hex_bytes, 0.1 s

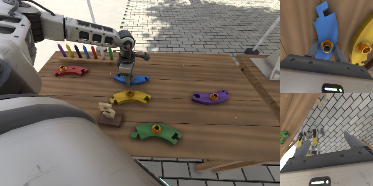R 441 171 -77, 0 100 0, 79 0 -61, 110. L -55 443 438, 0 100 0, -17 0 -99, 50. Base. Head 37 52. Camera 457, 0 78 62, 100 0 0

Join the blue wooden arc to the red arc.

8008008008008008000007FF8017B6800800800A3C800800800800800
